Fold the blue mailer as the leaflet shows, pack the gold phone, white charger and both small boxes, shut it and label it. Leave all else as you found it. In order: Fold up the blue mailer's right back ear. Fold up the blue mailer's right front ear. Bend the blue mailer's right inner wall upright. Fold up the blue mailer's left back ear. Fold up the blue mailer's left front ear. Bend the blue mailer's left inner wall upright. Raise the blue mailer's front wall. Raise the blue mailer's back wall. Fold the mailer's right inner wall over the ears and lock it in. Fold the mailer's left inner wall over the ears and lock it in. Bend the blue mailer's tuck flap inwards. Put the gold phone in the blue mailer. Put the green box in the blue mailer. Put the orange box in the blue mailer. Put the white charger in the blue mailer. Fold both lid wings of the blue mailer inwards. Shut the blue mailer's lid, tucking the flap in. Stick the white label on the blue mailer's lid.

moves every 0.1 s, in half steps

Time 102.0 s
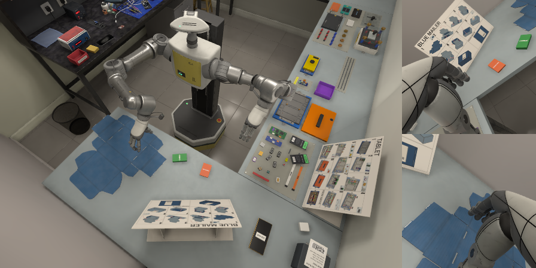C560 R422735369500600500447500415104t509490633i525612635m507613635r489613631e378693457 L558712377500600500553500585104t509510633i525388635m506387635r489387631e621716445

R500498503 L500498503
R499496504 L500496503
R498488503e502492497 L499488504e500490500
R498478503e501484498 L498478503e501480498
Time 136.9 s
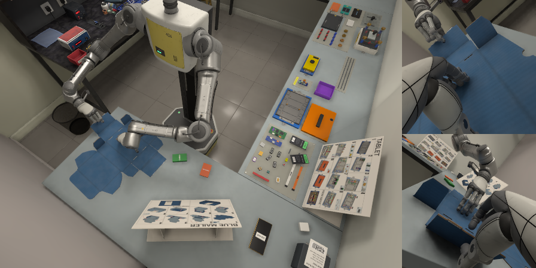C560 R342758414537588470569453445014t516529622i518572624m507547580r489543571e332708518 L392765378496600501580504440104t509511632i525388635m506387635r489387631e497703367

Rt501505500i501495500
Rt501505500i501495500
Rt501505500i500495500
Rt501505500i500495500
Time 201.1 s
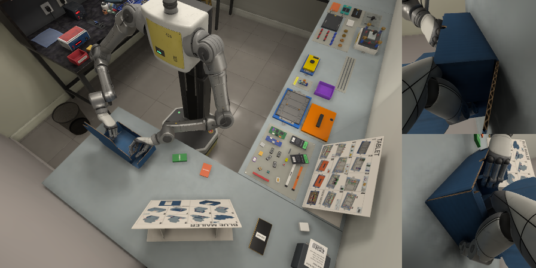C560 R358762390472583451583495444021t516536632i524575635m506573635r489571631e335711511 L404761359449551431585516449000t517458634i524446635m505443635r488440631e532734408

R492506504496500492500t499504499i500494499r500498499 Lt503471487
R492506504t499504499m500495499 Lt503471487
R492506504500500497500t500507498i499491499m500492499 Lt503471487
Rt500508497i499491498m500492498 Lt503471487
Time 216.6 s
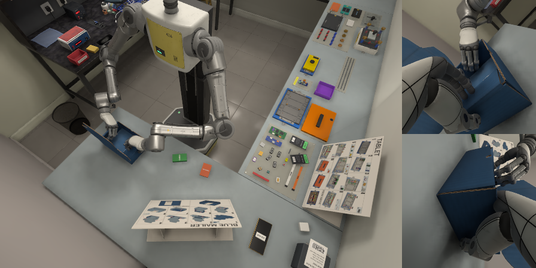C560 R357764390468571438581486443006t517541633i524563634m507564636r489567631e343720520 L406751364466593489584525452036t514476634i525422636m506423635r489423631e526714378

L486512499466496478500i500502500
L487514500465496480500
L490514497465496480500
L490514497466498481500
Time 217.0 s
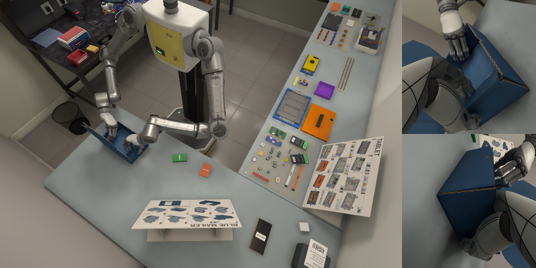C560 R357764390468571438581486442006t517541633i524563634m507564636r489567631e343720520 L404753363480592466587501452035t514475634i525423636m506423635r489423631e520716379

L492510497477500487500
Li499502500
hold
hold
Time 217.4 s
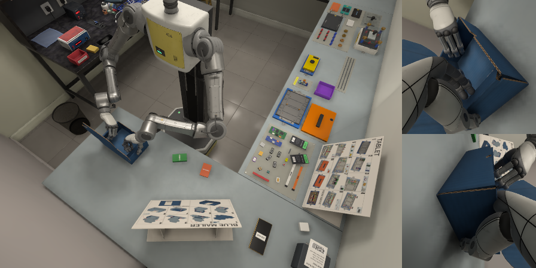C560 R357764390468571438581486442006t517541633i524563634m507564636r489567631e343720520 L404754363483590460587494451035t514475634i524423636m506423635r489423631e518717379

L499510492492508501500t500500501i500501500m500504500r500504500
L498518486483514502500t500501500m500505500r500505500
L498524486482512501500m500505500r500505500
L498526493487506500500m500505500r500505500
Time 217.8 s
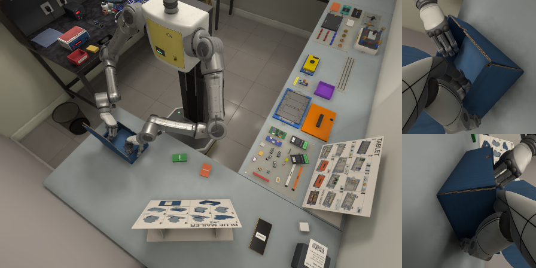C560 R357764390468571438581486442006t517541633i524563634m507564636r489567631e343720520 L404757360479585452584490446034t514476634i524423636m506428635r489428631e519717379

L498526496492502501500m500505500r500505500
L501522496495500503500t501491499i500505499m500501499
L505520494498500503500t501491499m500501499
L505518494500500503500t500493499
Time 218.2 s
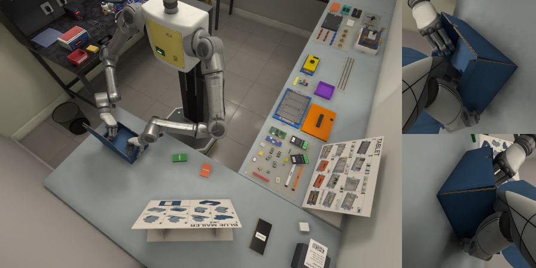C560 R357764390468571438581486442006t517541633i524563634m507564636r489567631e343720520 L404761360477583450583491446024t515468633i524426635m506430635r489432631e520718381

L505518494501500506500t500498499
L505516494501500508500t499498499i500504499
L505512494505500509500t499497499
L505508494507500511500t499497499i500505499m500502499
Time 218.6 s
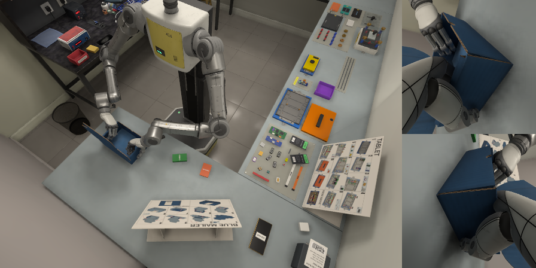C560 R357764390468571438581486442006t517541633i524563634m507564636r489567631e343720520 L404762359472583452584496445022t516466632i524427635m506429635r489432631e523719383

L504506495507500511500t499496499
L504506495507498508500t500494499i500507499m500504499r500501500
L504506495505498507500t500494499m500505500r500503499
L504504495505500507500t500494498i499508498m500505499
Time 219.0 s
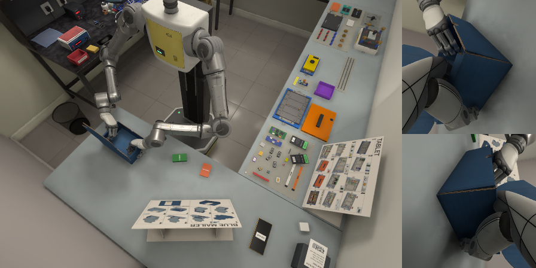C560 R357764390468571438581486442006t517541633i524563634m507564636r489567631e343720520 L404763359466583455584505446017t517463632i525429635m506430635r489432631e525720383

L504504495505500507500t500492498i499509498m500507499
L504506495t500491498i499509498m500507498r500503499
L504506495t500491498i499509498m500507498
Lt500490497i499510498m500508498r500504499
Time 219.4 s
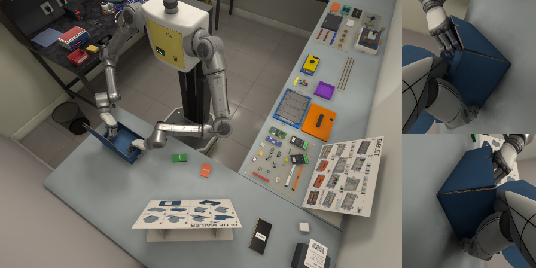C560 R357764390468571438581486442006t517542633i524563634m507564636r489567631e343720520 L405763359464582457583508445013t517461632i524430635m506431635r489432631e527719383

L502506497t500489496i499511497m500509497
L502508497t500488496i499511497m500509497r500505499
Lt500487496i499511497m500509497
L502506497t500486495i499511497m499509497r500505498
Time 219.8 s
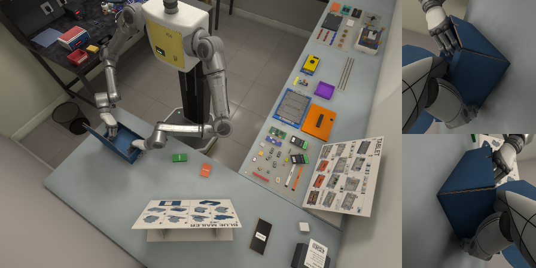C560 R357764390468571438581486442006t517542633i524563634m507564636r489567631e343720519 L405763359464582457583508445010t517459632i525433635m507433635r489434632e527719383

Lt500485495i499511497m499510497r500505498
Lt500484494i498512496
Lt500483493i498512496m500511496
Lt500482493i498513496
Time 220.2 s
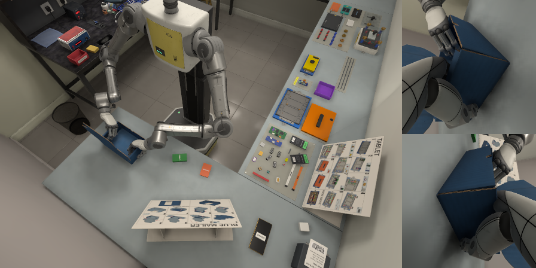C560 R357764390468571438581486442006t517542633i524563634m507564636r489567631e343720519 L405763359464582457583508445007t517458631i524434635m507434635r489434631e527719383

Lt500481492i499514495m500511495r500505498
Lt500480492m499512495
L500508497500498503500t500483494i499512496m499511496
L500516497496496512500t499487496i498509497m499510497r500504499
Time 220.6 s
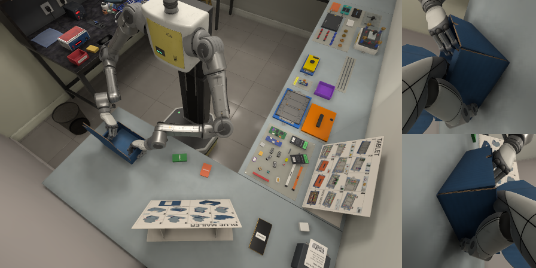C560 R357764390468571438581486442006t517541633i524563634m507564636r489567631e343720520 L405764358463582456583508445006t517458631i525436635m507435635r489434631e527719384

L501522496491496518500t499490497i498507498m500508497
L499524494485496519500t498492497i499505498r500503499
L498524493482496516500t498493498i500502500m500506498
Rt500507498 L498526493482496514500t500493498i500503499m499504499r500502499
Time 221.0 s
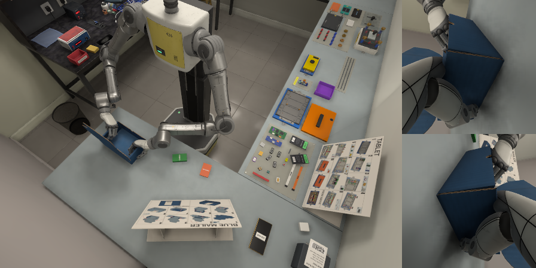C560 R357764390468571438581486442006t517542633i524563634m507564636r489567631e343720519 L405764358455573449584514447005t517459632i524438634m507437635r489435631e530724391

R492536501t500507498 L498528493482498514500t500493498
Rt500507498 L498528493483498512500t500493498
Rt500507498 L498530493484500510500t500493498r500501500
Rt500507498 Lt500493498
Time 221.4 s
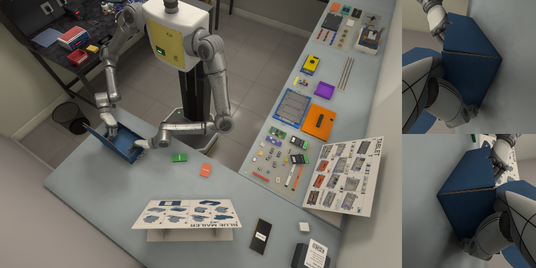C560 R357764390468571438581486442006t517541633i524563634m507564636r489567631e343720519 L404764358454571446584515448006t517460632i524439634m506437635r489434631e530727394

Rt500507498 Lt500494498i500502499
Rt500507498 Lt500494498
Rt500507498 Lt500494498
Rt500507498 Lt500494498i499501500
Rt500507498 Lt500494498
Rt500505499m500496499r500499500 L499530494484500508500t500489497i499504499m500505498r500502499
Rt500501500i500499500m500499500r500499500 L499530494480500502500t502479491i499510496m500508496r500504499
Rt500499500i500501500m500501500r500501500 L499530494478500498500t502477490i499511495
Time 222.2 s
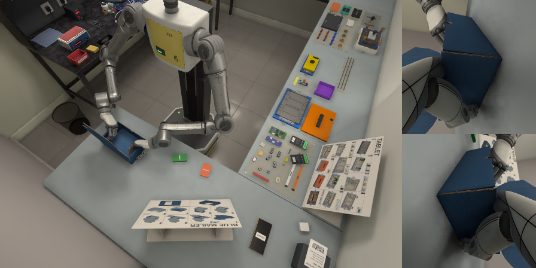C560 R357764390468571438581486442006t517541633i524563634m507564636r489568631e343720519 L405764358455571445584513448005t517459632i524439634m506437635r489434631e529727395

Lt502476490i499512495m500510496
R490526503t500499500i500502500m500501500r500501500 L498530493483500505500t502477490r500504499
R493502505i500502500m500501500r500502500 L499530494t502477490
R495468506t499497499i500504500m500504499r500504500 L499530494t502477490
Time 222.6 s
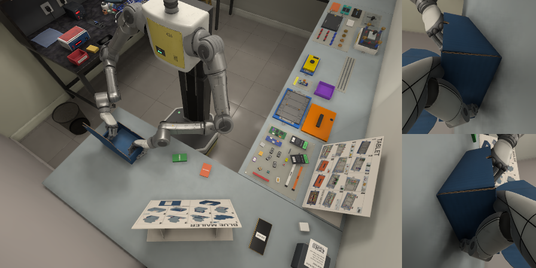C560 R357764390467571438581486442009t517540633i524564634m507566636r489569631e344720520 L404764358457571444584510447004t517458632i525439634m507438635r489435631e529727394

R498426509487500507500t498491500i500509501m500509499r500507500 Lt502477490r499504499
R503398510494504501500t498489501i500510501m499511499r500506500 Lt502477490
R504402508506514489500t498491501m499507500 Lt502477490
R502418507519524479500t499495501m499501500r500501500 Lt502477490r500505498
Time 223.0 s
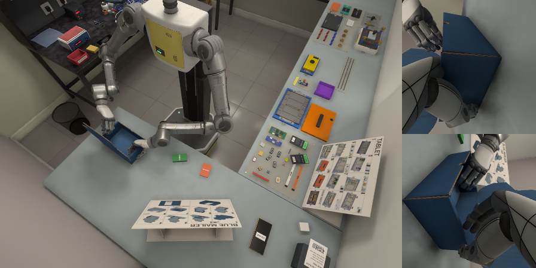C560 R357747392465570438578485439031t515529634i524575635m507577635r489576631e342718523 L404764358456571444584510447004t517459632i525439633m507438635r488436631e529727394

R499432507529532469500m500498500r500499500 Lt502477490
R498438506534538463500i501499500r500499500 Lt502477490
R495440506533540457500e491494447 Lt502477490
R491442505533540455500i500499501e487488449 Lt502476490r500504499
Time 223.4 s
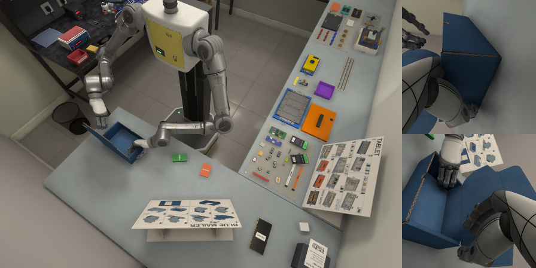C560 R357734395473589464556484419032t515527634i525575635m506575635r489575631e340717514 L404764358456571444584510447004t517459632i525439633m507438635r488436631e529727394

R486444505529538454500 Lt502476490
R482440504525538451500 Lt502476490
R475442503521540450500 Lt502476490r500505498
R468444495518540448500 Lt502476490
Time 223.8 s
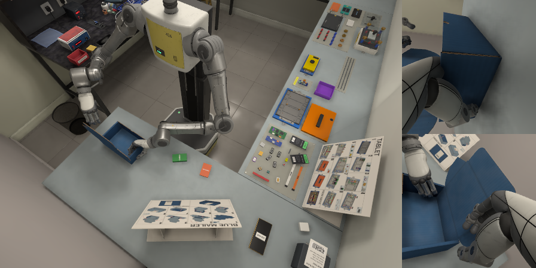C560 R354722397499599485526485405032t515527634i525575636m506575635r489575631e337713506 L404764358456571444584510447004t517459632i525439633m507438635r488436631e529727394

R461448485513538447500 Lt502476490
R457450474509538446500 Lt502476490
R464460464503538447500 Lt502476490
R475466460498538445500 Lt502476490
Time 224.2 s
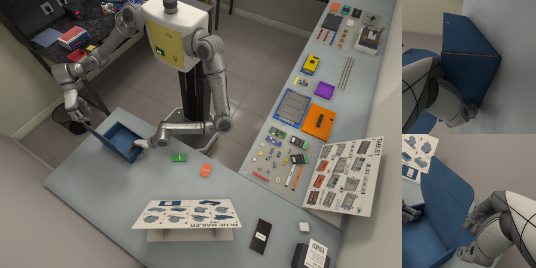C560 R348712393533594487494489401032t515527634i525575636m506575635r489575631e336711501 L404764358456571444584510447004t517459632i525440633m507438635r488436631e529727394

R488472463495538445500 Lt502476490
R499476472491538447500 Lt502476490
R510476477485538448500 Lt502476490
R514478483484536449500e567560499 Lt502476490
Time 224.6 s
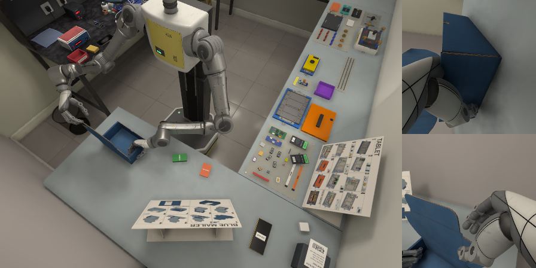C560 R348705386560574469464491407032t515527634i525575636m506575635r489575631e343718498 L404764358456570444584510447004t517459632i525440633m507438635r488436631e529727394

R515480487485532455500 Lt502476490
R513486490487526465500 Lt502476490
R508492493490516480500 Lt502476490
Lt502476490
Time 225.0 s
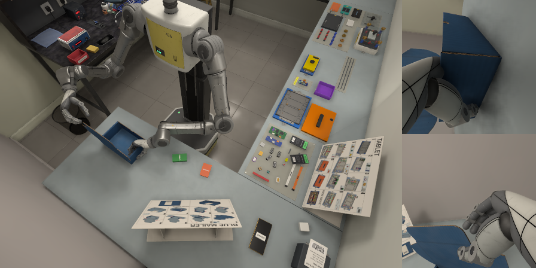C560 R351701384569553451446494416032t515527634i525575636m506575635r489575631e354727498 L404764358456570444584510447004t517459632i525439633m507438635r488436631e529727394

Lt502476490
Lt502476490
Lt502476490
Lt502476490
R498502499 Lt502476490
R498504499 Lt502476490
Lt502476490
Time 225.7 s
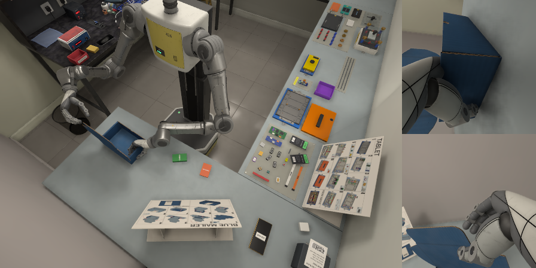C560 R351701383569553451445494416032t515527634i525575636m506575635r489575631e355727498 L404764358456571444584510447004t517459632i525440633m507438635r488436631e529727394

Lt502476490
Lt502476490
Rt500501500i500498500r500499500 Lt502476490
R506506489503500500500t501504500i500495500m500496500r500496500 Lt502476490
R516512477504500498500t501505500i500494499r500495500 Lt502476490
R522516466505500497500t501505500i500494499m500496500r500495500 Lt502476490
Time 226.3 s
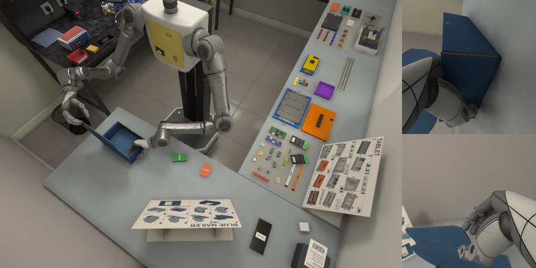C560 R352703382570553452445495416024t515530634i525570635m506572635r489572631e355728496 L404764358456570444584510447004t517459632i525440633m507438635r488436631e529727394

R524518463505500497500t501504500i500495500m500496500r500495500 Lt502476490
R524518463505500497500t501504500i500502500m500496500r500495500 Lt502476490
R522518466507500498500t501504500m500496500r500495500 Lt502476490
R517512475505500497500t501504500i500503500m500495500r500495500 Lt502476490
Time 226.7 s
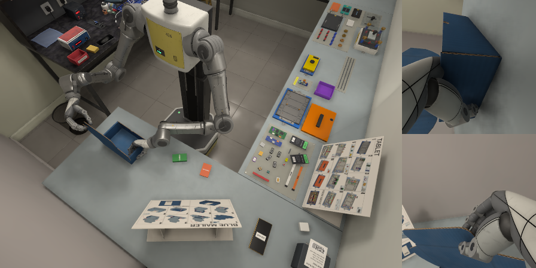C560 R357706375571553454446500416016t516535634i525569635m506567635r489565631e358728490 L404764358456570444584510447004t517459632i525440633m507438635r488436631e529727395

Rt501504500m500496500r500495500 Lt502476490
Rt501504500i500501500m500495500r500495500 Lt502476490
Rt501504500m500495500r500495500 Lt502476490
Rt501504500m500495500r500495500 Lt502476490
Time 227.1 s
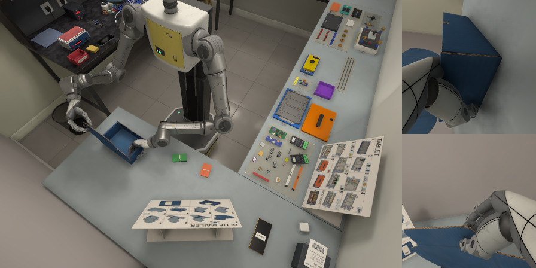C560 R358707373572553454446501416009t517540634i525570635m506561635r489559632e358728489 L404764358456570444584510447004t517459632i525440633m507438635r488436631e529727395

Rt501504500i500501500m500495500r500496500 Lt502476490
Rt500499500m500495500r500499500 Lt502476490
Rt501507497i500497499m500499499r500503499 Lt502476490
R501502498t502520492i499490497m500497497 Lt502476490
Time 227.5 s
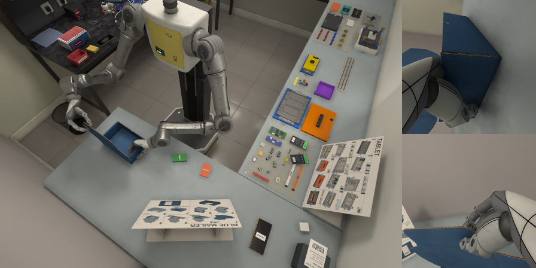C560 R358707373571553454446501416007t517541634i525571635m507557636r489558632e358728489 L404764358456570444584510447004t517459632i525440633m507438635r488436631e529727395

Rt504530486i498485495m499494495 Lt502476490
Rt503526488i499488496m499490495r500496498 Lt502476490
Rt502522490m499487494r500494497 Lt502476490
Rt501521490 Lt502476490
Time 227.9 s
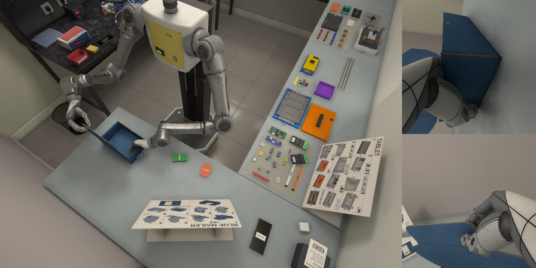C560 R358707373571553454446501416000t518547632i524562632m506560635r489560631e358728489 L404764358456570444584510447004t517459632i525440633m507438635r488436631e529727395

Rt501522490r500496498 Lt502476490
R498500499t501522489m500487494 Lt502476490
Rt501522489 Lt502476490
Rt501522490i499493498m499487494 Lt502476490
Rt501522490 Lt502476490
Rt501522490 Lt502476490
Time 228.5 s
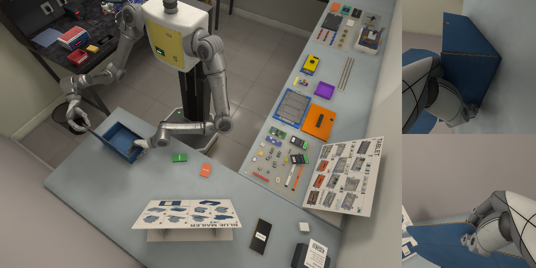C560 R358707373571553454446501416000t518547633i524561633m507560635r489559630e358728489 L404764358456570444584510447004t517459632i525439633m507438635r488436631e529727394

Rt501523489i499492497m499486493 Lt502476490
R500500500499500502500t501523489 Lt502476490
R499500502495500503500t501523489 Lt502476490
R500500503489502507500t501523489r500497499 Lt502476490
R503500505483502512500t501523489 Lt502476490
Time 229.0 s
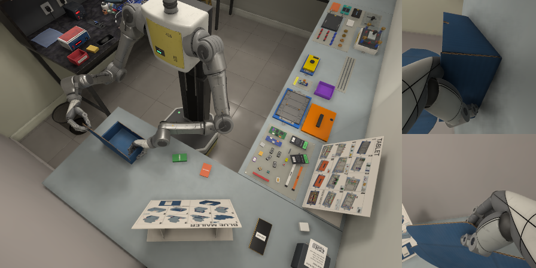C560 R358707373570553452445496416000t518547633i524561633m508559635r489559630e359729491 L404764358456570444584510447004t517459632i525439633m507438635r488436631e529727394

R505500507476500517500t501523489 Lt502476490
R505502509471500518500t501523490 Lt502476490
R505502509467500520500t500523489 Lt502476490
R505504509467500520500t500523489i499490496r500499500 Lt502476490
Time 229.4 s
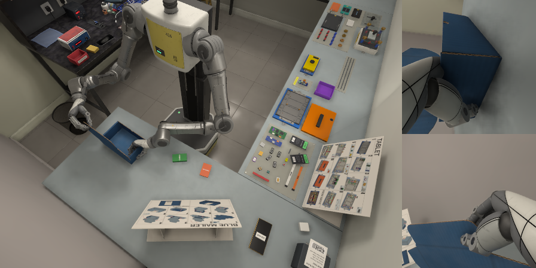C560 R359707375563551442447473419000t518547633i524563633m508559635r489557630e365733497 L404764358456570444584510447004t517459632i525439633m507438635r488436631e529727394

R504504508468500521500t500522490 Lt502476490
R504506508468500521500t500522490 Lt502476490
R505508507467500523500t500522490m498488494r500499500 Lt502476490
R507508508466500521500t500522490i499488495e504508536 Lt502476490
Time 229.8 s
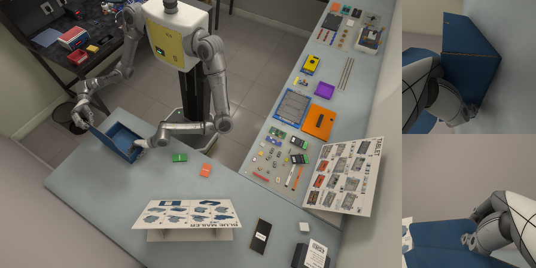C560 R360708376555546431453448428000t518548633i524564634m507558635r489556630e368736504 L404764358456570444584510447004t517459632i525439633m507438635r488436631e529727394

R505510507467498520500t500521490i499487495e493502538 Lt502476490
R505512507467498520500t499520490i499486494e474490540 Lt502476490
R505514504468498521500t499520491i499485494 Lt502476490
R503516505471500521500t499519491r500499500e431462543 Lt502476490
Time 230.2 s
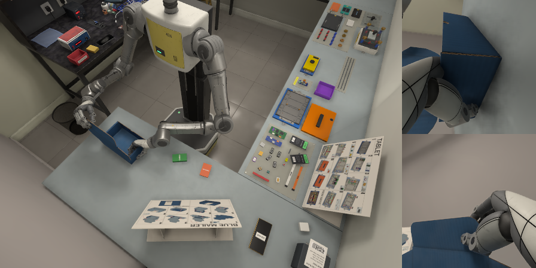C560 R361708377550536421463426443000t518549632i523567634m506557635r489556630e364734512 L404764358456570444584510447004t517459632i525439633m507438635r488436631e529727394

R500518503472500519500t498518492i499482493e456476524 Lt502476490
R500520500472500519500t498517492e529516492 Lt502476490
R502520501468498521500t497516493e590548463 Lt502476490
R502522501467498523500t497515493r500501500e611552449 Lt502476490
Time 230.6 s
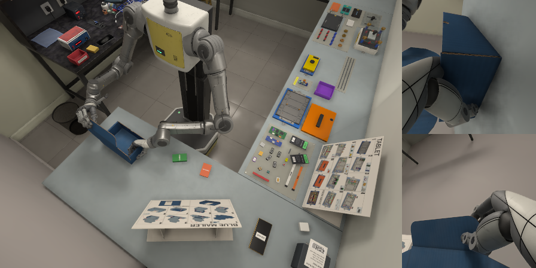C560 R361710378545525414474412460000t519550632i523568634m506558635r489555630e366736512 L404764358456570444584510447004t517459633i525439634m507438635r488436631e529727394

R500524500467498523500t497515493i499480492e592536447 Lt502476490
R500524500467498523500t497515493e561518451 Lt502477490
R498526499468498521500t496515493r500499500e533506457 Lt502477490
R497526498468498521500t496514493m500487493r500499500e514500460 Lt502477490
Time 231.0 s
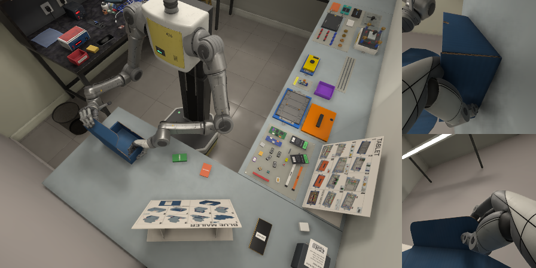C560 R361712379542511410489402483000t519550632i524567634m506559635r489555630e380741502 L404764358456570444584510447004t517459633i525439634m507438635r488436631e529727394

R497524498468498521500t496514494e508496458 Lt502476490
R497524498467498523500t496515493e507494452 Lt502476490
R498522496468500521500t496516493i499483493e504490450 Lt502477490
R498520496472500519500t496516493e499490453 Lt502477490
